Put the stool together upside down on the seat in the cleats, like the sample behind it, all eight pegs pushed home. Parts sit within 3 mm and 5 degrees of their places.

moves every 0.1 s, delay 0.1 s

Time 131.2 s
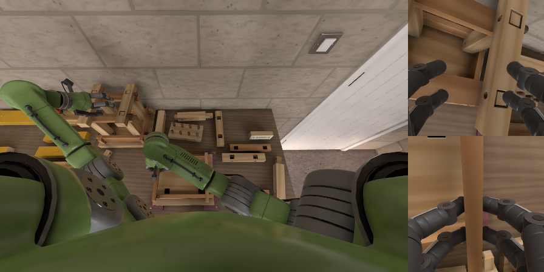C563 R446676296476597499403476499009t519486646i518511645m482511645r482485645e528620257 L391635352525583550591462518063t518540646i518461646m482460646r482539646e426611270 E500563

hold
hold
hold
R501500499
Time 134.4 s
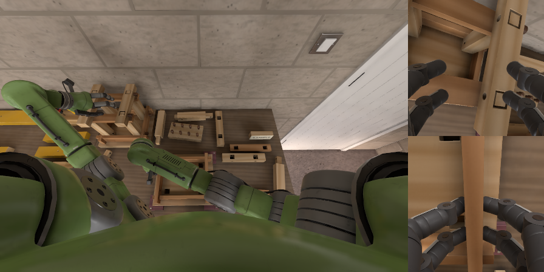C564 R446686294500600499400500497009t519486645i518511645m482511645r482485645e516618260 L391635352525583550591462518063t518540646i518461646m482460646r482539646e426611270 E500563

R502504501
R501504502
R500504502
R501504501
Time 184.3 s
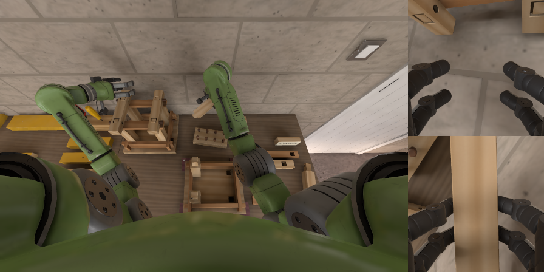C564 R512642371504590543439468573035t518474646i518526646m482526646r482475646e537612276 L415621369538553576408514536055t518536646i518465647m482464646r482536646e433625268 E500563

R496481497507494494500
R497488497504496496500
R499493498502498498500
hold
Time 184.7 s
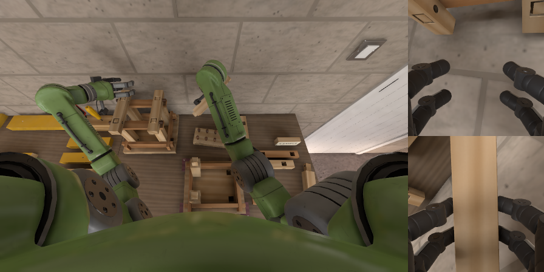C564 R510635370507586551431468565035t518474646i518526646m482526646r482475646e536612274 L415621369538553576408514536055t518536646i518465647m482464646r482536646e433625268 E500563

hold
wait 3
R502499499
hold
hold
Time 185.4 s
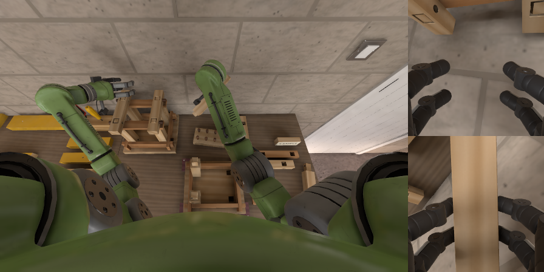C564 R510635370508586551431468565035t518474646i518526646m482526646r482475646e536612274 L415621369538553576408514536055t518536646i518465647m482464646r482536646e433625268 E500563

hold
B498499500
B491496500
B481491500
B471486500
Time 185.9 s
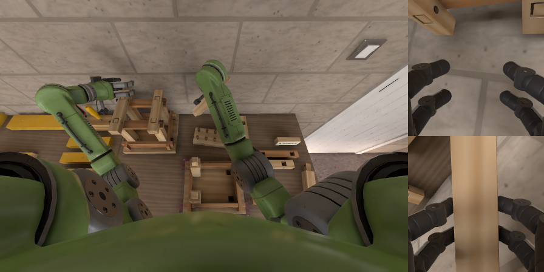C564 R511636369508586550431468565035t518474646i518526646m482526646r482475646e538612271 L416622368538554575408514536055t518536646i518465647m482464646r482536646e434625265 E500563

R504496493 B462481501
B453478501
B447475500
B442472500
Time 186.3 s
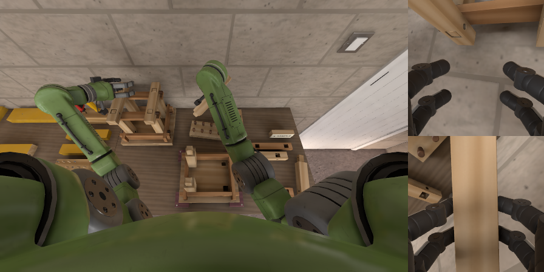C564 R511635369507586551431468565035t518474646i518526646m482526646r482475646e538612269 L416621368538553576408514536055t518536646i518465647m482464646r482536646e435625264 E500563

B439470501
Ri500461481m500461481 B438470501
B439471500
B441472500
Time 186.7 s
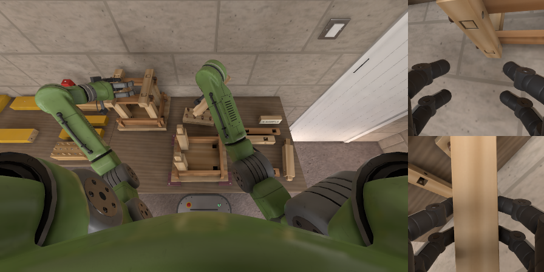C564 R511635370507586551431468565035t518474646i518526646m482526646r482475646e538612271 L416621369538553576408514536055t518536646i518465647m482464646r482536646e434625265 E500563

B443473501
B448475501
B455478501
B463482500
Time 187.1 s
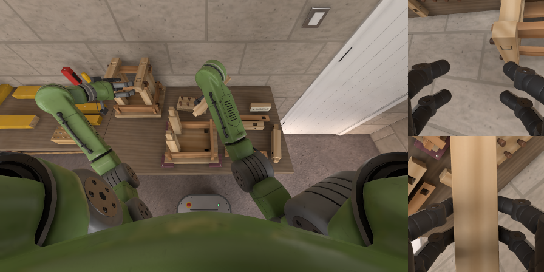C563 R510635371507586551431467565035t518474646i518526646m482526646r482475646e537612273 L415621370538553576408513536055t518536646i518465647m482464646r482536646e433625267 E500563

B473487500
B482491500
hold
hold
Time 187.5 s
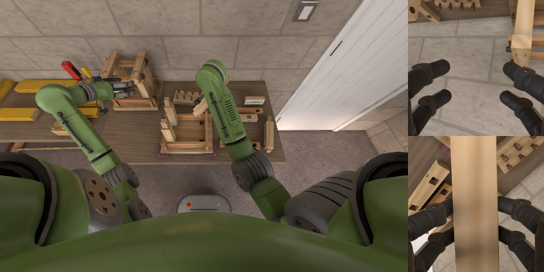C563 R510635371507586551431467565035t518474646i518526646m482526646r482475646e535612276 L415621370538553576408513536055t518536646i518465647m482464646r482536646e432625270 E500563

hold
R496503500503497497500 B499500500
R494505497507493493500
R492508493512490490500
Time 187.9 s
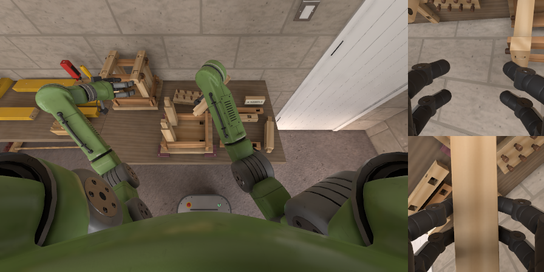C564 R510637370508584553428468562035t518474646i518526646m482526646r482475646e537614270 L416622369538554575408514536055t518536646i518465647m482464646r482536646e433625267 E500563

R489509493515487488500
R486514496516485485500
R484516499517484484500
R484517499518484484500
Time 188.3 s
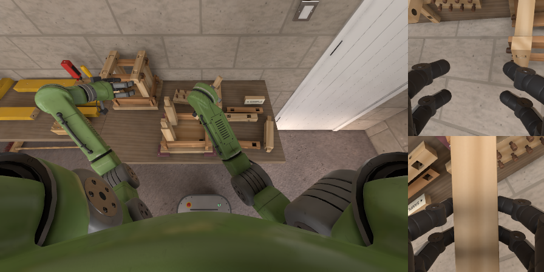C563 R504641370511569572412473540035t518474646i518526646m482526646r482475646e537624263 L415621369538553576408514536055t518536646i518465647m482464646r482536646e433625269 E500563

R484517498518484484500
R485518497518484484500
R486521496517484485500
R490525497514487488500
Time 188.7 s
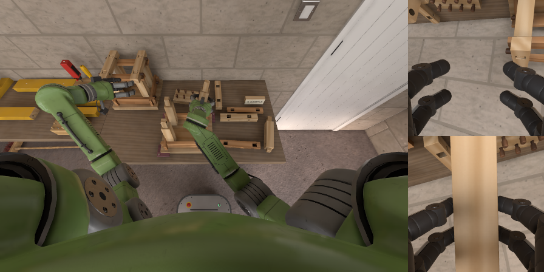C564 R497648370506546588402488513035t518474646i518526646m482526646r482475646e542631254 L416621369538553576408514536055t518536646i518465647m482464646r482536646e433625268 E500563

R493528498510491491500
R496528499506495495500
R498525499503497498500
R500515499
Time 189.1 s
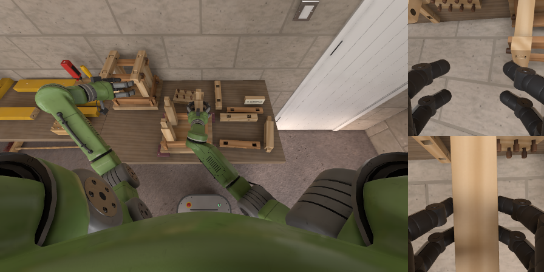C563 R494659370500534594400499501035t518474646i518526646m482526646r482475646e544635252 L415621369538553576408514536055t518536646i518465647m482464646r482536646e433625268 E500563

hold
hold
hold
hold
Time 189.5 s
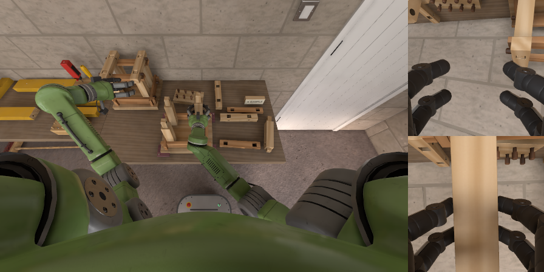C563 R494662370500534594400499500035t518474646i518526646m482526646r482475646e544636252 L415621369538553576408514536055t518536646i518465647m482464646r482536646e433625268 E500563

hold
R501499500
Rt501526490r500538482
hold
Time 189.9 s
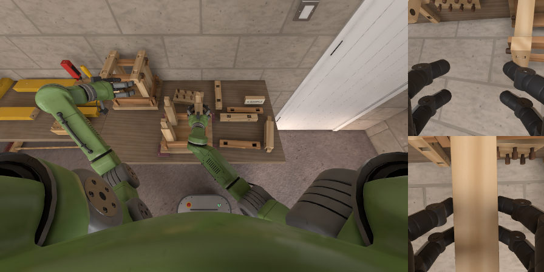C564 R494662370500534594400499500035t518474646i518526646m482526646r482474646e544636252 L415621369538553576408514536055t518536646i518465647m482464646r482536646e433625268 E500563

hold
R502498498
R504497497499499500500
R505498497
R504500499
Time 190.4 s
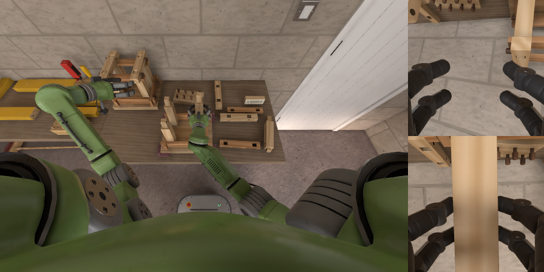C563 R495662369499535594400499499035t519474646i518526646m482526646r482474646e545635251 L415621369538553576408514536055t518536646i518465647m482464646r482536646e433625268 E500563

R503503500
R503504501
R504504502
R504503502
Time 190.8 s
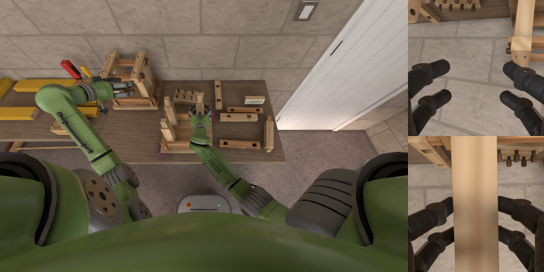C563 R496664370499535594400499499035t519474646i518526646m482526646r482474646e545636251 L415621369538553576408514536055t518536646i518465647m482464646r482536646e433625268 E500563

R503503501
R503503501
R503503501
R502504500
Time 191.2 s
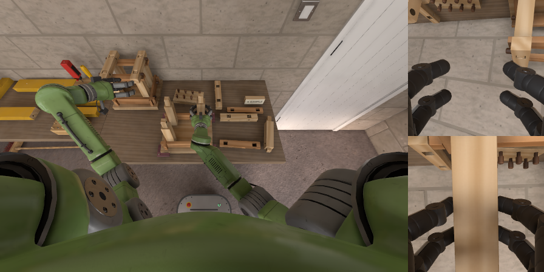C563 R497665371499535594400499499035t519474646i518526646m482526646r482474646e545636252 L415621369538553576408514536055t518536646i518465647m482464646r482536646e433625268 E500563

R501505499
R501505499
R501504499
R501504499
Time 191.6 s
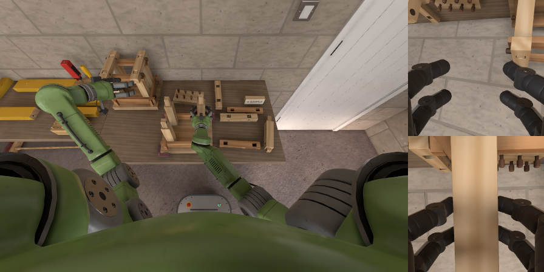C563 R497668371499535594400499499035t519474646i518526646m482526646r482474646e545636252 L415621369538553576408514536055t518536646i518465647m482464646r482536646e433625268 E500563

R501504498
R501505498
R501505499
R501504499
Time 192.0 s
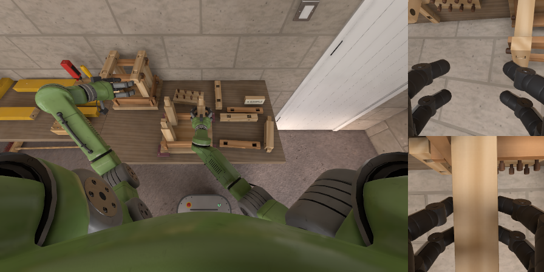C563 R497670371499535594400499499035t519474646i518526646m482526646r482474646e544637252 L415621369538553576408514536055t518536646i518465647m482464646r482536646e433625268 E500563

R501503499
hold
hold
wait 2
R501500499
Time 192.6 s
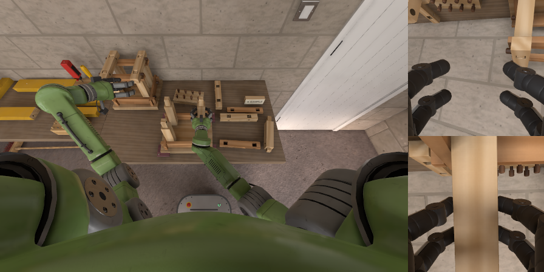C563 R497671371499535594400499499035t519474646i518526646m482526646r482474646e544637252 L415621369538553576408514536055t518536646i518465647m482464646r482536646e433625268 E500563

R501501498t500526490i500461480
hold
hold
hold
R501499499
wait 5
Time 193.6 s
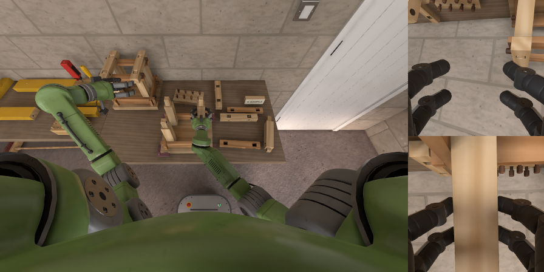C563 R497671371499535594400499499036t518474646i518526646m482526646r482474646e544637252 L415621369538553576408514536055t518536646i518465647m482464646r482536646e433625268 E500563

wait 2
Rt500520493i501469487m501470488r501530488
Rt500507498i500489497m500489497r500511497
Rt500499500i500501500m500501500r500500501
Rt500499500r500499500
Rt500499500i500501500m500501500r500499500
Rt500498500i500501500m500501500r500498500
Rt500497500i500502500m500502500r500498500
Ri500503500m500502500
Rt500499500i500502500m500502500r500498500
Rt500499500i500502500m500502500r500498500
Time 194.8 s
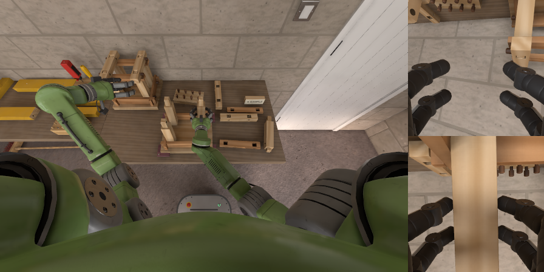C563 R497671371499535594400499499045t518469646i518530646m482530646r482470646e544637252 L415621369538553576408514536055t518536646i518465647m482464646r482536646e433625268 E500563

R501499497t500497500i500503500m500504500r500496500
R501496485t500495500i500505500m500505500r500495500
R504493472t500497501i500503501m500503501
R515492468496501500500t500497501i500504501m500504501r500496501
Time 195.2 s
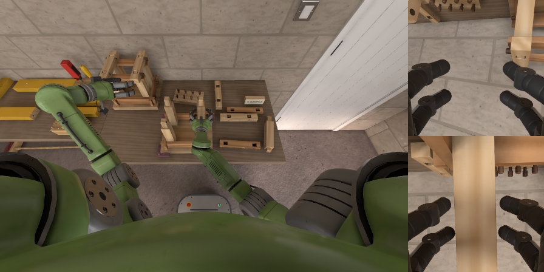C564 R497670365499535594400499499053t518465646i518534646m482534646r482466646e547637248 L416621369538553576408514536055t518536646i518465647m482464646r482536646e433625268 E500563

R529494473490502501500r500497500
R547499485483503501500
R559504496478503502500t500499500
R564506501476503502500
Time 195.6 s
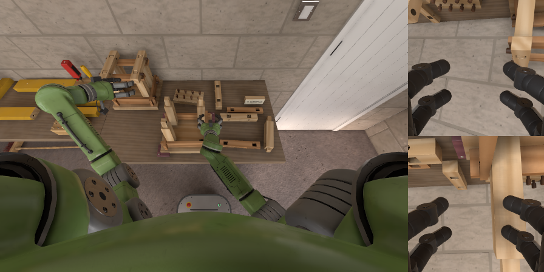C563 R515670359501555584400498503057t518464647i518536647m482537647r482463646e553632240 L415621370538553576408514536055t518536646i518465647m482464646r482536646e433625269 E500563

R564506502476503502500
R563507501476503502500
R564507501475504503500
R564507501475504503500
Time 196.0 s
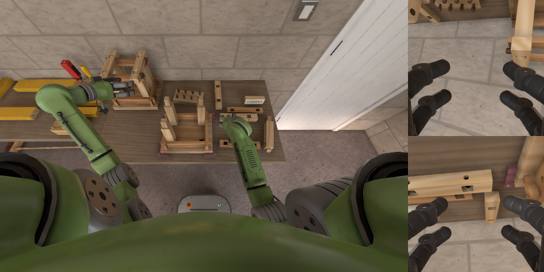C563 R542674359501580560400496508057t518463647i518537647m482537647r482463646e550627245 L415621370538553576408514536055t518536646i518465647m482464646r482536646e433625269 E500563

R565507502475503502500
R566508502475503501500
R565508502475504501500
R565508502475504502500
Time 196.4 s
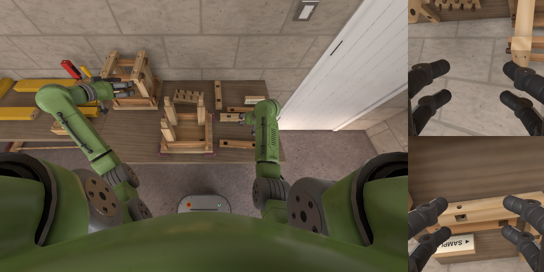C563 R569678359500596528401496513057t518463647i518537647m482537647r482463646e554622265 L415621369538553576408514536055t518536646i518465647m482464646r482536646e433625268 E500563

R564508502476503502500
R561509502477503501500
R555512501479503501500
R541517500485502500500
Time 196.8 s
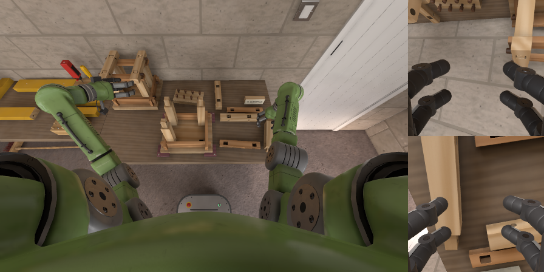C564 R594683359497600495402498518057t518463647i518537647m482537647r482463646e568611290 L415621369538553576408514536055t518536646i518465647m482464646r482536646e433625268 E500563

R525520500491501499500
R510515499496501499500
hold
hold
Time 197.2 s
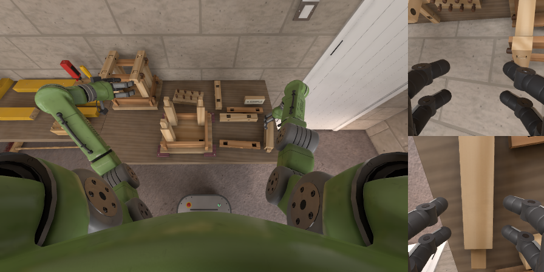C564 R601689358497599486402500520057t518463647i518537647m482537647r482463646e573609297 L415621369538553576408514536055t518536646i518465647m482464646r482536646e432625268 E500563

hold
hold
hold
R499500500
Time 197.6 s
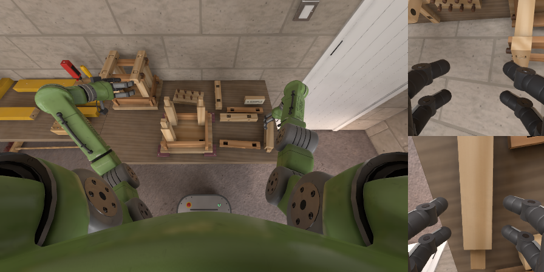C564 R600689359497599486402500520057t518463647i518537647m482537647r482463646e573609297 L415621369538553576408514536055t518536646i518465647m482464646r482536646e433625268 E500563

hold
hold
R499499499
hold
hold
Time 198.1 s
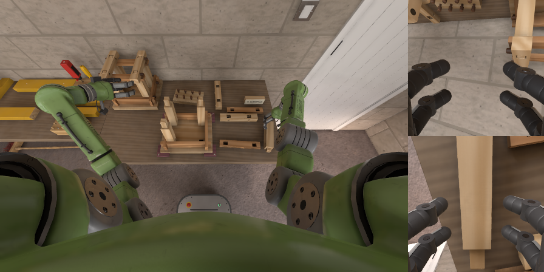C564 R600689359497599486402500520057t518463647i518537647m482537647r482463646e573609298 L415621369538553576408514536055t518536646i518465647m482464646r482536646e433625268 E500563

R500509499
R500518498
R500522498
R500521498t500503500i500497500m500497500r500503500
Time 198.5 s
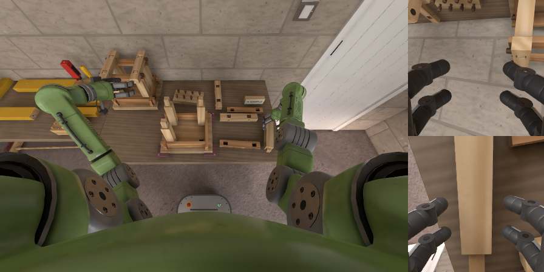C564 R600694359497599486402500520057t518463647i518537647m482537647r482463646e573611299 L415621369538553576408514536055t518536646i518465647m482464646r482536646e433625268 E500563

R500518499t500503499i500496499m500496499r500504499
R500514499t500512497i500483496m500483496r500517497
R500507499t500502500i500498500m500498500r500503500
Rt500508499i500490499m500490499r500510499
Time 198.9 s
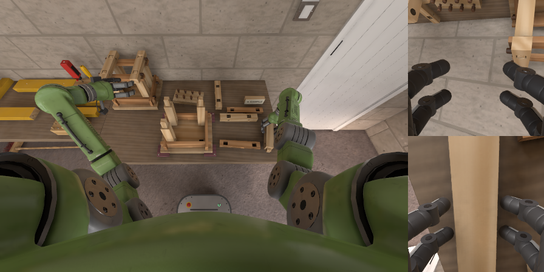C564 R600701359497599486402500520041t518471645i518528645m482528645r482472645e574612300 L415621369538553576408514536055t518536646i518465647m482464646r482536646e432625268 E500563

Rt500496502i500506502m500506502r500495502
Rt500501501i500502501m500499501r500498501
Rt500505499i500492499m500493499r500508499
Rt500518495i500474492m500474492r500526492
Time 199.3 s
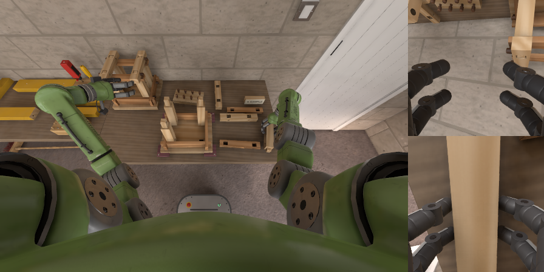C564 R600701359497599486402500520044t518470647i518530647m482529647r482470647e574612300 L415621369538553576408514536055t518536646i518465647m482464646r482536646e432625268 E500563

Rt500527489i500461482m500462482r500539483
R500497499t500528488i500460481m500460480r500540481
R500487499i500461481m500461481
R499475499
